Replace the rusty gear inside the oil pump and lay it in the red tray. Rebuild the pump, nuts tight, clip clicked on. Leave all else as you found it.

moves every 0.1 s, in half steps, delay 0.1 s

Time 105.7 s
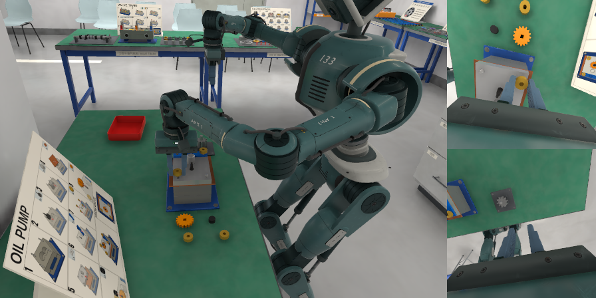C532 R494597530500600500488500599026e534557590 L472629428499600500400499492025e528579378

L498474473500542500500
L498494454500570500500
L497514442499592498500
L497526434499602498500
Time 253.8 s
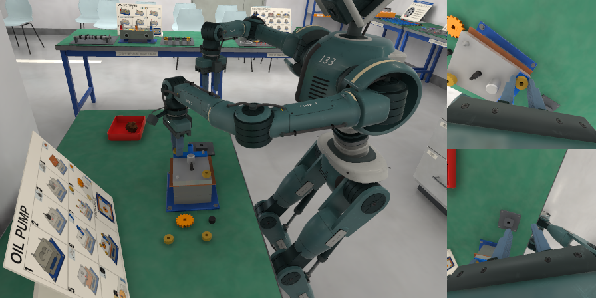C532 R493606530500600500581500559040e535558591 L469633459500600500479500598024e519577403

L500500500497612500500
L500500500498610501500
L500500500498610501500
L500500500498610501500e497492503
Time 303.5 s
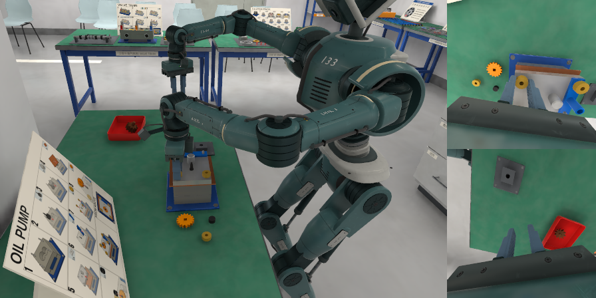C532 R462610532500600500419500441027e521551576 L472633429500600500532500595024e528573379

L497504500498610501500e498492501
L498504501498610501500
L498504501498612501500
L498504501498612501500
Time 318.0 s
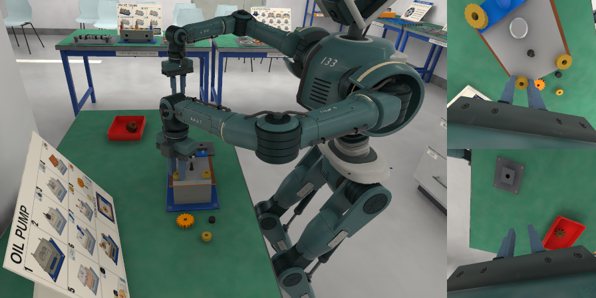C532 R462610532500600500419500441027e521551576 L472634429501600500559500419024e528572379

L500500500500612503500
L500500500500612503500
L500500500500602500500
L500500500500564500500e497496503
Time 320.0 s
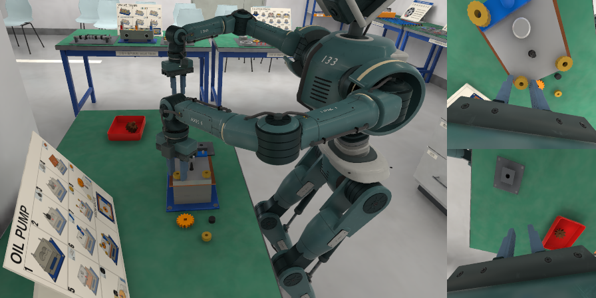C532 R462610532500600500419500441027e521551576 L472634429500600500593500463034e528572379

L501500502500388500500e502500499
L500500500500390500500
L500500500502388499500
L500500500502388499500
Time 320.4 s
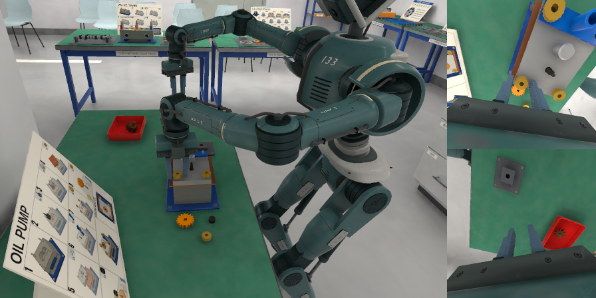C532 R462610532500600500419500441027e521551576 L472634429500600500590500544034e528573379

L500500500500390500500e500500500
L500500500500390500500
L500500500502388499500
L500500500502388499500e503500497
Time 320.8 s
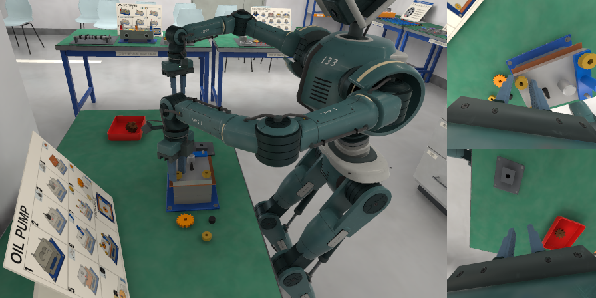C532 R462610532500600500419500441027e521551576 L472634429500600500528500596034e528574379

L500500500500390500500
L500500500500388500500
L500502500500390500500
L500500500501388502500e500504500
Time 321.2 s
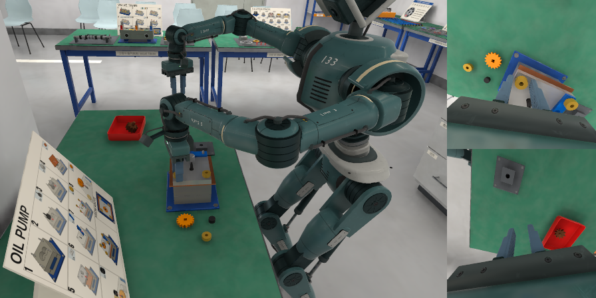C532 R462610532500600500419500441027e521551576 L472634429500600500439500579034e528574379

L500500500503390500500
L500500500502390499500
L500500500500390500500e500502500
L500500500500396500500
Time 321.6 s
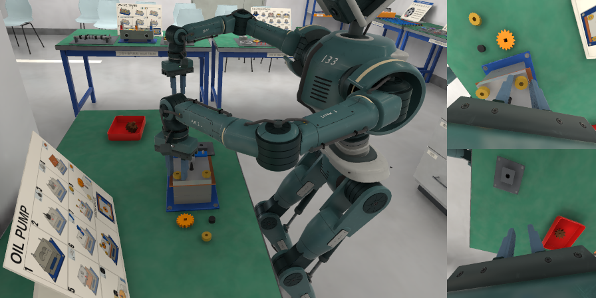C532 R462610532500600500419500441027e521551576 L472634429500600500402500519034e528575379

L500500500500434500500
hold
L500500500
hold
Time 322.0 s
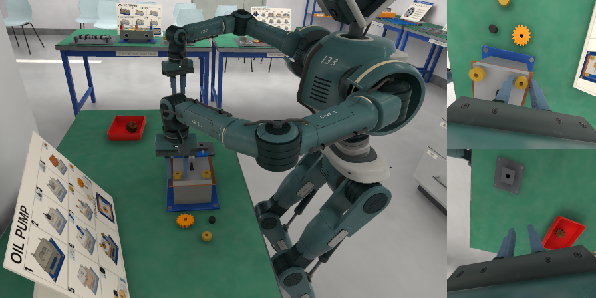C532 R462610532500600500419500441027e521551576 L472634429500600500401500490034e528576379

L500500500500500500466
hold
hold
hold
L500500500500508500500
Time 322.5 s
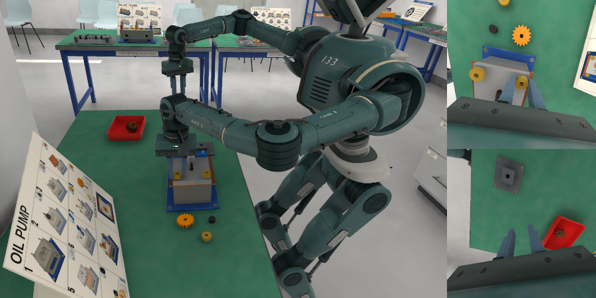C532 R462610532500600500419500441027e521551576 L472634429500600500401500490024e528576379

L500500500500546500500
L500500500500586500500e499490498
L500500500500604500500
L500500500500608500500
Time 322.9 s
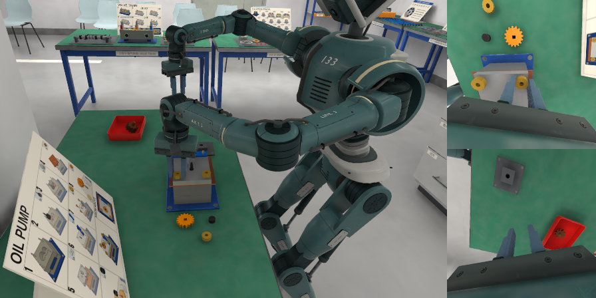C532 R462610532500600500419500441027e521551576 L472634429500600500405500533024e528575379

L500500500500610500500
L500500500498610501500e498494501
L500500500498608501500
L500500500500608500500
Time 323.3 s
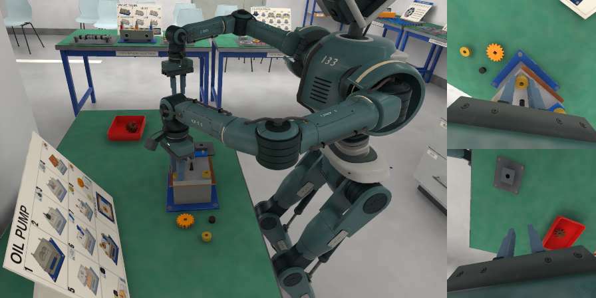C532 R462610532500600500419500441027e521550576 L472634429500600500459500591024e528574379

L500500500500608500500e497496503
L498500501498610501500
L498500501498608501500
L498500501498608501500e497492503
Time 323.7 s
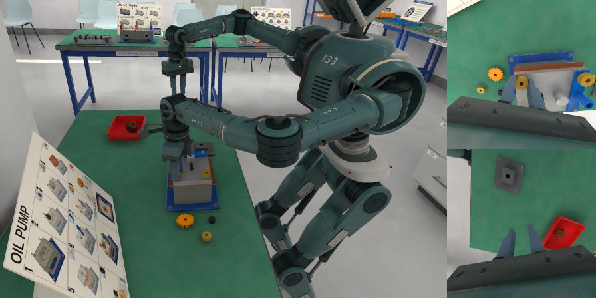C532 R462610531500600500419500441027e521550576 L472634429500600500547499588024e528573379

L500500500498610501500
L500500500498610501500
L500500500498610501500
L498500501498608501500
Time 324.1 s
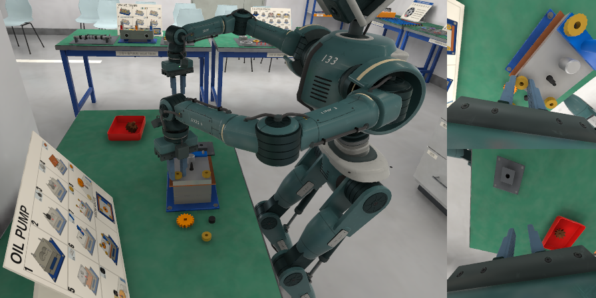C532 R462610532500600500419500441027e521550576 L472634429501600500594499535024e528573379

L498500501500608503500e500490497
L498500501500610503500
L500500500500608503500
L500500500500608503500
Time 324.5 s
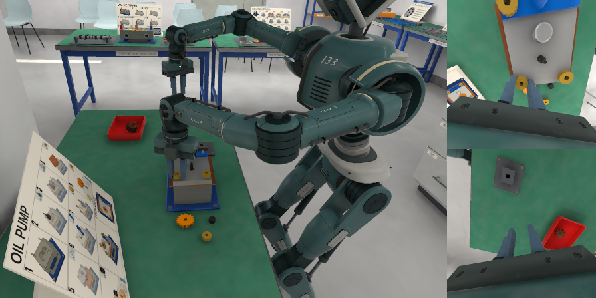C532 R462610532500600500419500441027e521551576 L472634429501600500585499447024e528572379

L500500500500610503500
L500500500500610500500e498494501
L500500500500610500500
L500500500500612500500
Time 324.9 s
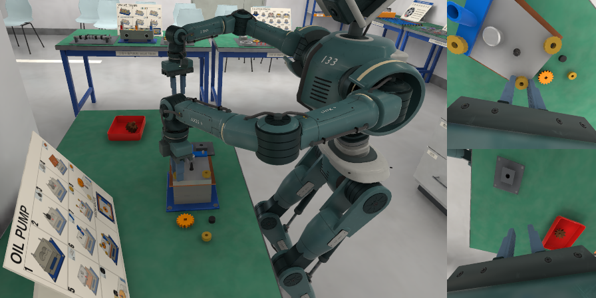C532 R462610532500600500419500441027e521551576 L472634429501600500520500402025e528571379

L500500500500610500500
L500500500498604501500e498496501
L500500500501566502500
L500500500500526500500
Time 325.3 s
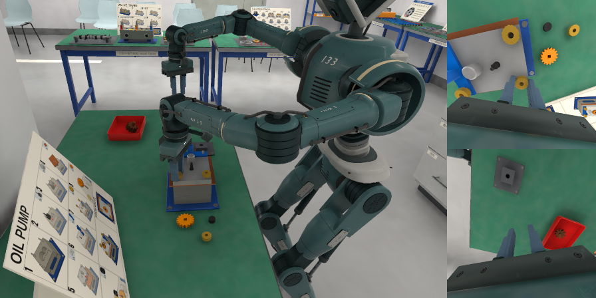C532 R462610532500600500419500441027e521550576 L472634429500600500455500411024e528571379

L500500500500506500500
hold
L500500500500502500516
hold
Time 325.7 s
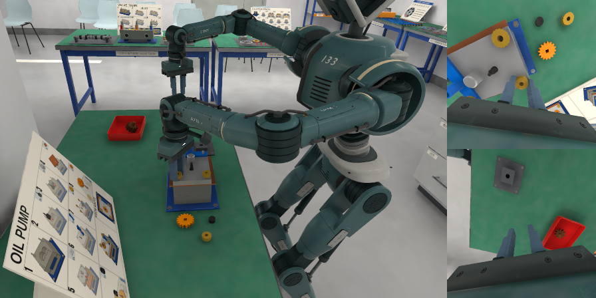C532 R462610532500600500419500441027e521550576 L472634429500600500452500412028e528571379

hold
hold
L500498500
L500488500
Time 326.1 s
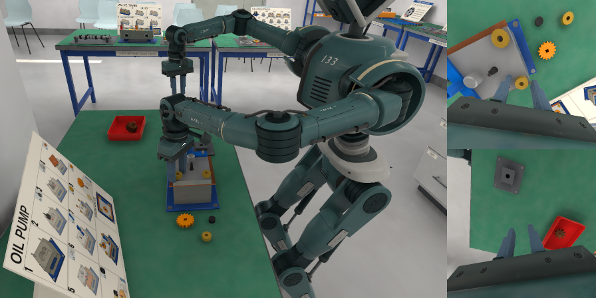C532 R462610532500600500419500441027e521550576 L472634429500600500452500412040e528571379

L500472500500498500500
L500452497500494500500
L503440495500486500500
L510452487500466500500e507470484
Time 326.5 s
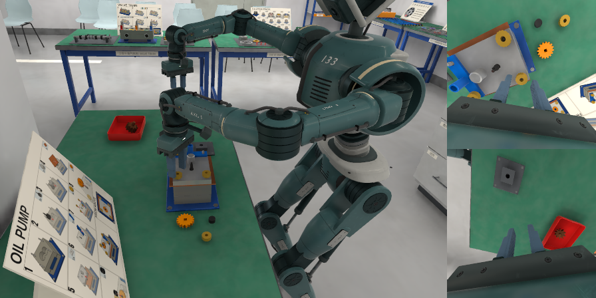C532 R462610532500600500419500441027e521550576 L472627429500600500455500411040e528567378

L515476477502444499500
L521504466502422499500
L527524458502402499500
L529536457500396500500e527516461
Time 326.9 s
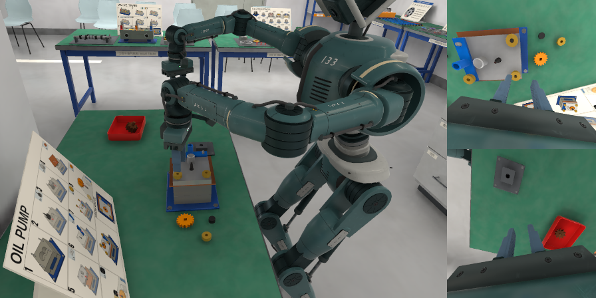C532 R462610532500600500419500441027e521551576 L476623423500600501501501400040e533566371

L529538457499394498500e530512461
L529538457502394499500e528516465
L530540456502392499500e531520466
L529538457500392500500e534516466
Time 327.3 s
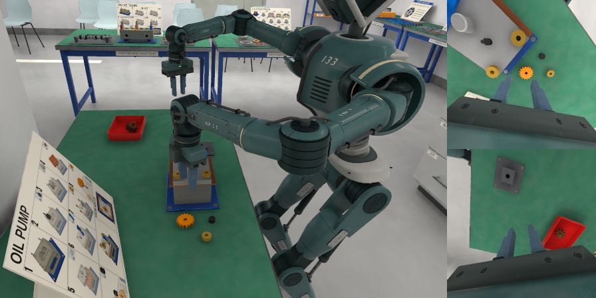C532 R462610532500600500419500441027e521550577 L482631413500600500572500431040e539570362

L529540457500394500500e532514467
L528538455502394499500e534516469
L528538455502394499500e533514471
L529536457502394499500
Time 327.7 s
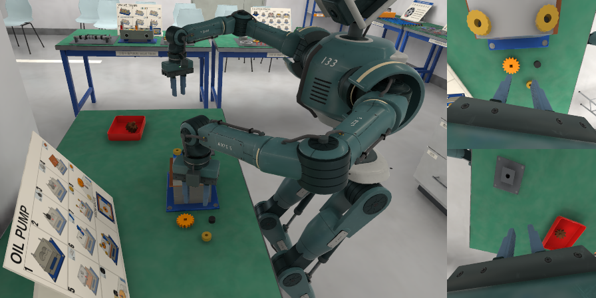C532 R462610532500600500419500441027e521551577 L488640404500600500600500503040e547573355

L529540457500394497500
L524534464499410498500
L519530470500430500500
L511526482500456500500
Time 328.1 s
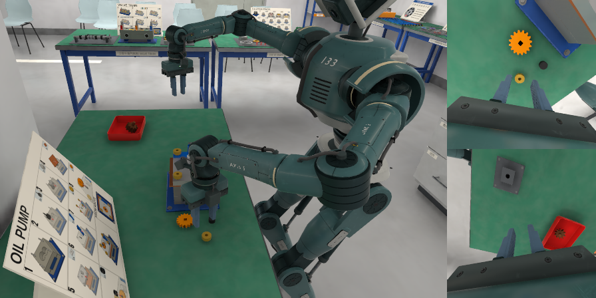C532 R462610532500600500419500441027e521551576 L494648395500600500573500568040e553576351

L505520493500482500500
hold
L500502500
hold
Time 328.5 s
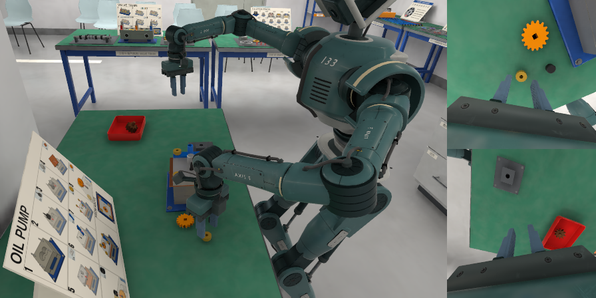C532 R462610532500600500419500441027e521551576 L495651393500600500563500578040e554578351

hold
L498514501
L497528500
L499534498
L502530499
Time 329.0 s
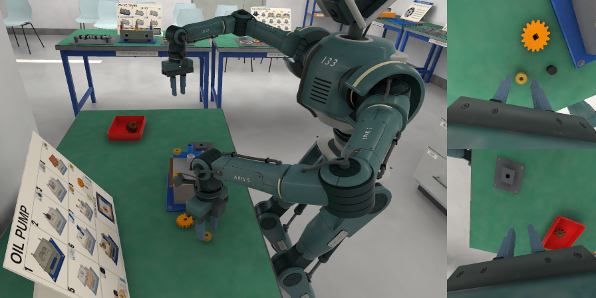C532 R462610532500600500419500441027e521551576 L494655394500600500563500578040e553580351

L500518500
hold
hold
hold
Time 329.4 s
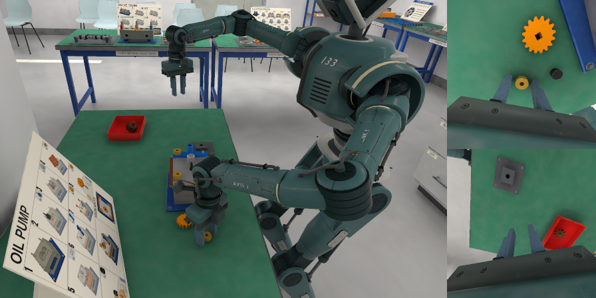C532 R462610532500600500419500441027e521551576 L494658394500600500563500578040e553581352

L500500500500500500460
hold
hold
hold
hold
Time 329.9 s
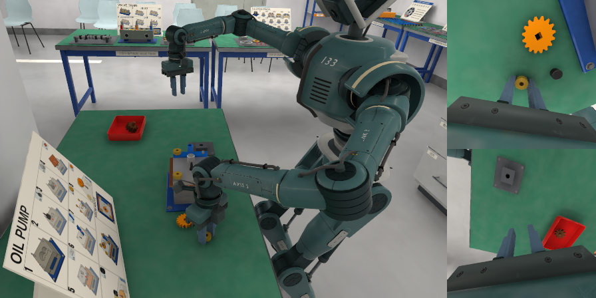C532 R462610532500600500419500441027e521551576 L494658393500600500563500578025e553581352

hold
L500492500
L500480500
L501456507500494500500e497476497
L498432520500482500500
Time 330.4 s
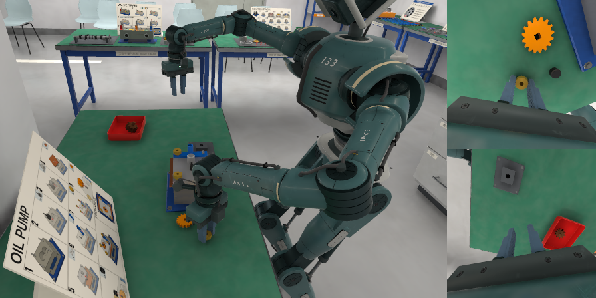C532 R462610532500600500419500441027e521551576 L495654394500600500562500579024e553578351

L495420541500464500500
L493426566502444499500
L492434583502432499500
L494440592502426499500
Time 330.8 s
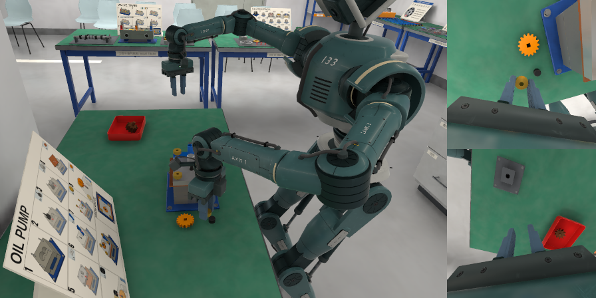C532 R462610532500600500419500441027e521551576 L494639404500600500535500594024e548574355

L493442593500420500500e448480544
L493444593500420500500
L491444594502422499500
L493444593502422499500
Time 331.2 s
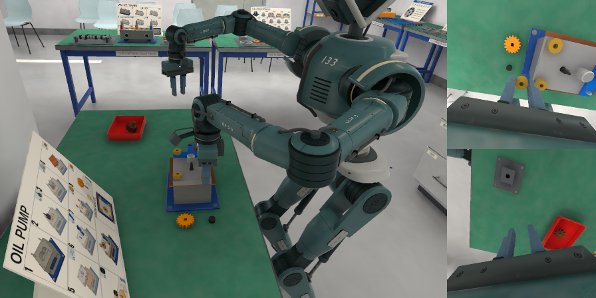C532 R462610532500600500419500441027e521551576 L492627425500600500477500597024e536570366

L491444592500420500500
L491442592500420500500e455470570
L491450592502422499500e460470573
L491460592501422502500
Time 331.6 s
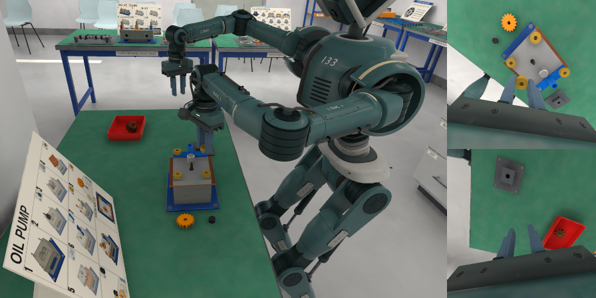C532 R462610532500600500419500441027e521551576 L490613447501600500422501563024e526565382

L494486582501432502500
L495522559500450500500
L496554535500468500500
L499576514501486502500
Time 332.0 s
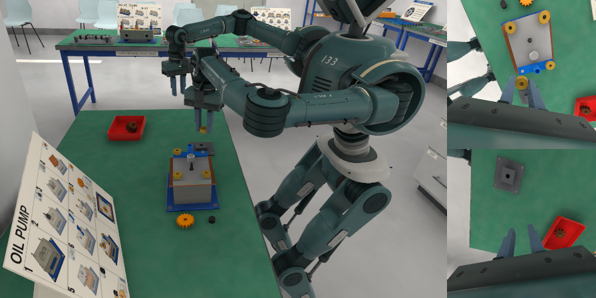C532 R462610532500600500419500441027e521551576 L489615460501600499405501530024e522566393

L500576503
L502556499
L500530500e502510499
Le500500500
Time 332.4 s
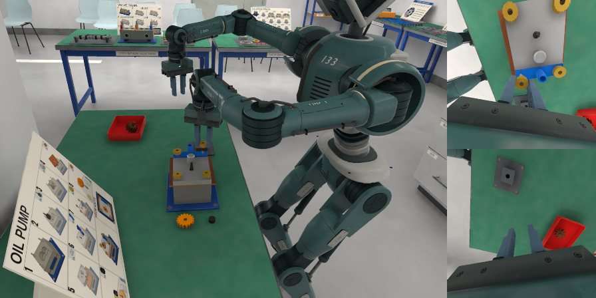C532 R462610532500600500419500441027e521551576 L489628461500600500403500526024e522572393

hold
hold
L499500498
L499504498
L499512498
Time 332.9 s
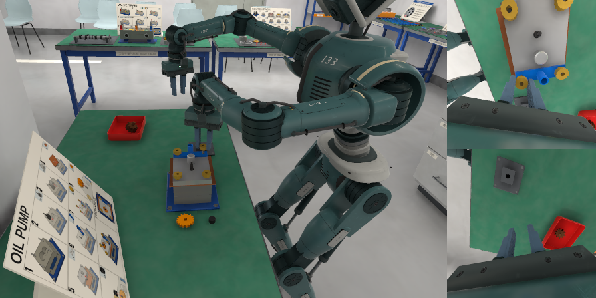C532 R462610532500600500419500441027e521551576 L489629461500600500404500526024e522572393

L500518500
L501514502
hold
hold
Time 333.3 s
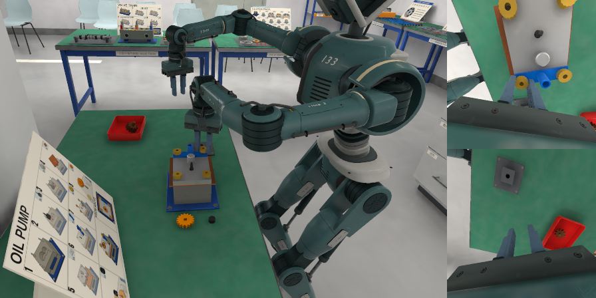C532 R462610532500600500419500441027e521551576 L489632461500600500404500526024e523574394

hold
L499502498500508500500
L499502498500546500500
L499502498500586500500
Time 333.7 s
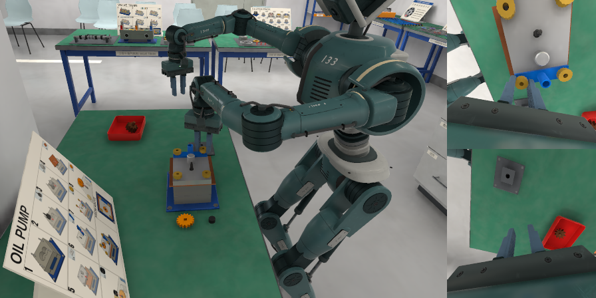C532 R462610532500600500419500441027e521551576 L489632461500600500408500540024e523574393

L499502498500606500500e499490498
L499502498500610500500
L499502498498610501500
L499502498498612501500
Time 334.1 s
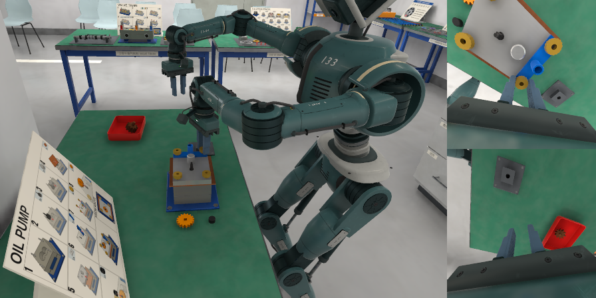C532 R462610532500600500419500441027e521551576 L489632461500600500476500597024e522573393

L499502498498612501500e498488501
L499502498500612500500
L499502498498610501500
L500502500500612503500
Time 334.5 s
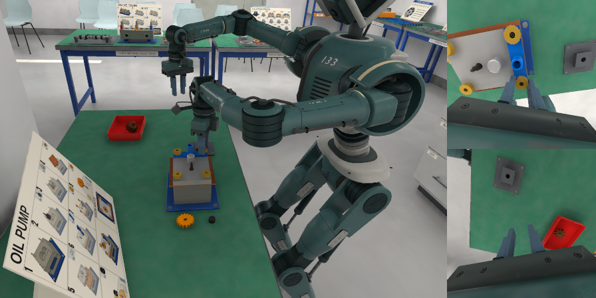C532 R462610532500600500419500441027e521551576 L489632461500600500547500588024e522571393

L500502500498610501500
L500502500498612501500e500494500
L500502500498612501500
L500502500498610501500
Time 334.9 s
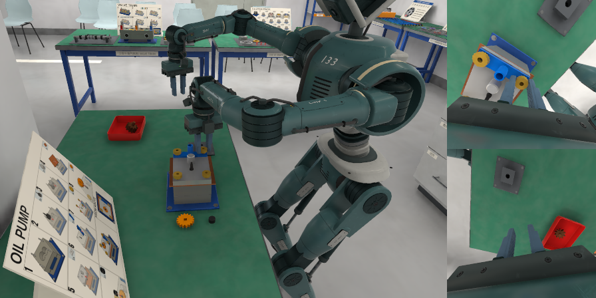C532 R462610532500600500419500441027e521550576 L489632461500600500599500515024e522571393

L500502500498610501500e500494500
L500502500498612501500
L500502500500612503500
L500502500500612503500e500494497
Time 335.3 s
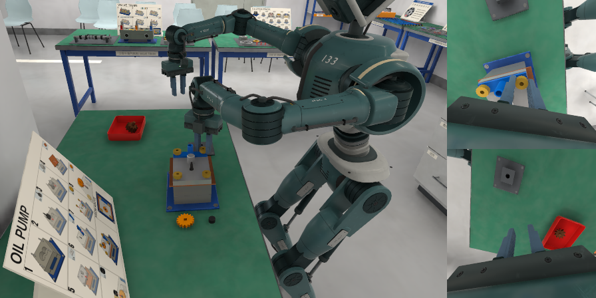C532 R462610532500600500419500441027e521550576 L489632461500600500583500445024e522570393

L500500500500612503500
L500500500500612500500
L500500500500610500500
L500500500500610503500e498492501
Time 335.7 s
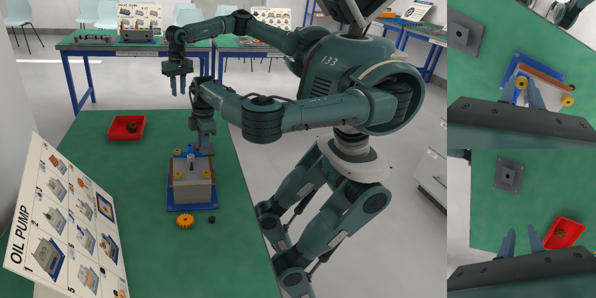C532 R462610532500600500419500441027e521551576 L489632461500600500515500401024e522569394

L500500500500610503500
L500502500500604500500
L500500500500566500500
L500500500500524500500
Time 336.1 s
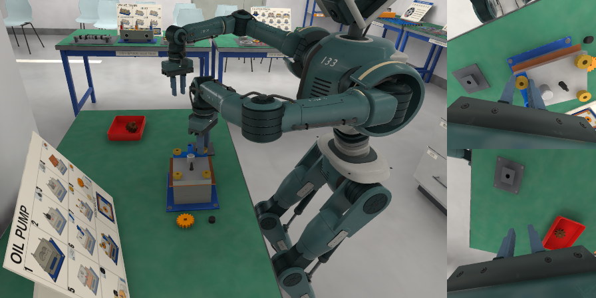C532 R462610532500600500419500441027e521551576 L489632461500600500449500414024e522569394

hold
hold
L500502500500500500510
hold
hold
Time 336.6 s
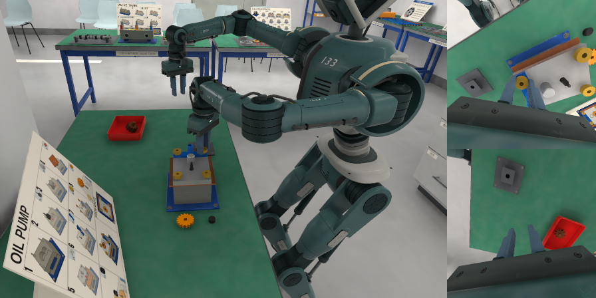C532 R462610532500600500419500441027e521551576 L489632461500600500447500415034e522569394

hold
L500498500500492500500
L500498500500454500500
L500500500500412500500e500494500
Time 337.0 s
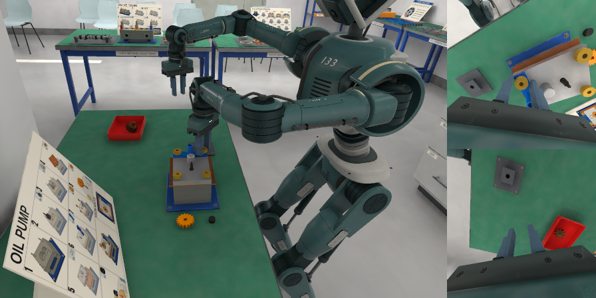C532 R462610532500600500419500441027e521551576 L489632461500600500453500412034e522569394

L500502500500392500500
L500500500502388499500
L500500500502388499500
L500500500500390500500
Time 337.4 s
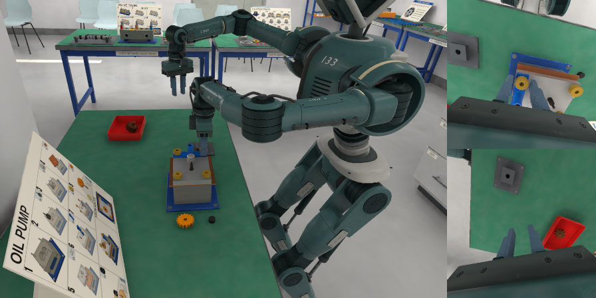C532 R462610532500600500419500441027e521551576 L489632461500600500540500408034e522569393

L500500500500388500500e500498500
L500500500502388499500
L500500500502390499500
L500500500500390497500e502504499
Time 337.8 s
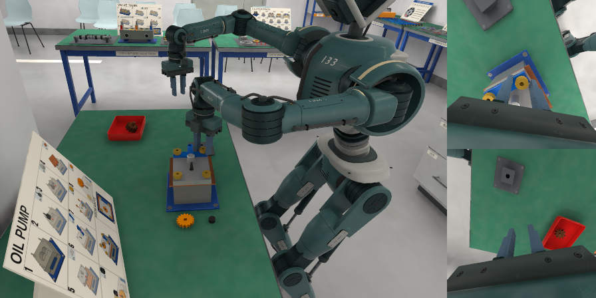C532 R462610532500600500419500441027e521551576 L489632461500600501595500468034e522570393

L500500500499390498500
L501500502500390500500
L500500500500388500500e502500496
L499500498502388499500
